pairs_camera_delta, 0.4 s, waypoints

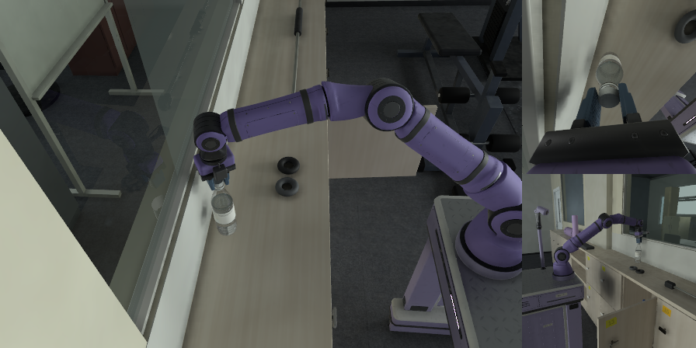R -119 17 1115, 2 62 78, 90 -35 26, 31. Camera 2023, -6 -68 -73

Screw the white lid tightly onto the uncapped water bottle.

position x=+2 y=+5 z=+2 rotation rx=-4.1 ry=+1.8 rz=-1.5 grip=-31
